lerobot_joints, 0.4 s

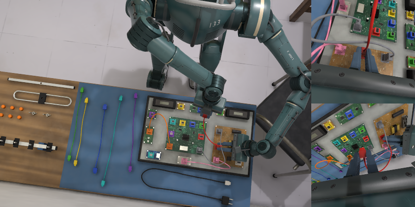R joints 135 -8 -122 94 -59 54 96, 424 89 203, 30 4 -95, 20 97 10, 17. L joints 69 49 -79 75 122 -66 103, 529 190 59, 0 -70 -72, -100 1 -1, 11. Torso joints 316. Base. Camera 666 -87 1420, -21 -2 -98, -14 99 1
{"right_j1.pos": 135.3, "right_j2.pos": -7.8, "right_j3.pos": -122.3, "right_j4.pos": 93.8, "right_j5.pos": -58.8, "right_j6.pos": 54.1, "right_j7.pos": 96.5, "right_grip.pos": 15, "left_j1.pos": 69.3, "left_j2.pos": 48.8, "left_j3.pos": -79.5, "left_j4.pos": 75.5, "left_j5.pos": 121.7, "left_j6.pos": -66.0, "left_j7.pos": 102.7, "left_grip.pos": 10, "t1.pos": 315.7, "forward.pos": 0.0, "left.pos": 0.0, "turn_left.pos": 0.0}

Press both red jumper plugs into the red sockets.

{"right_j1.pos": 135.0, "right_j2.pos": -7.8, "right_j3.pos": -122.4, "right_j4.pos": 93.4, "right_j5.pos": -58.7, "right_j6.pos": 54.3, "right_j7.pos": 96.1, "right_grip.pos": 0, "left_j1.pos": 68.0, "left_j2.pos": 47.8, "left_j3.pos": -79.7, "left_j4.pos": 74.0, "left_j5.pos": 121.2, "left_j6.pos": -65.4, "left_j7.pos": 101.6, "left_grip.pos": 0, "t1.pos": 315.1, "forward.pos": 0.2, "left.pos": 0.1, "turn_left.pos": 0.0}
